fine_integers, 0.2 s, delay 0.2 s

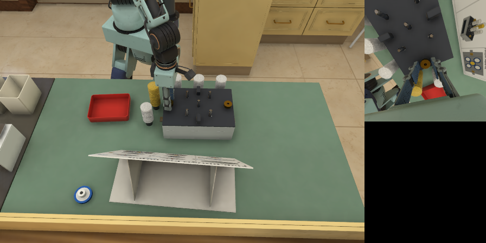R 319 311 124, 0 0 -100, 97 23 0, 38. Camera 838 584 858, -51 -22 -83, -39 92 0
31895,31119,12435,19506,24590,62,3806

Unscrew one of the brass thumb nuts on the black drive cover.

31916,31132,12419,25263,18678,173,1510
